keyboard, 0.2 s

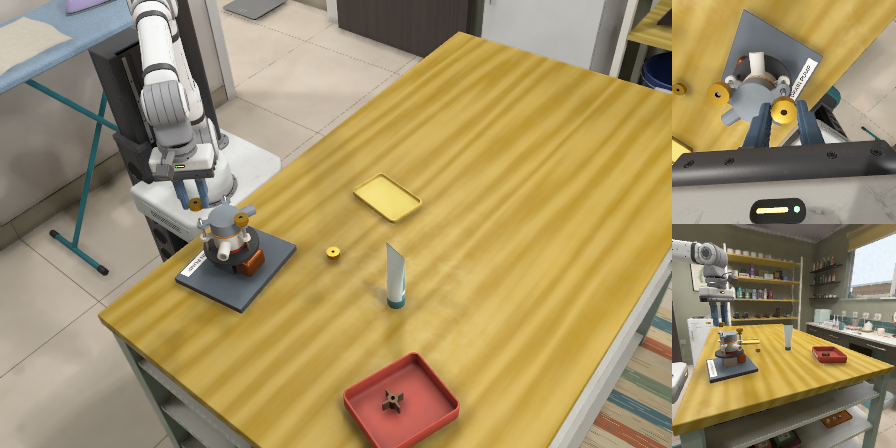R -336 819 919, 0 100 -1, -100 0 -2, 27. Camera 1025, -5 70 71, 100 7 0

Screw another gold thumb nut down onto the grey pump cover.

> f6 s3 x27
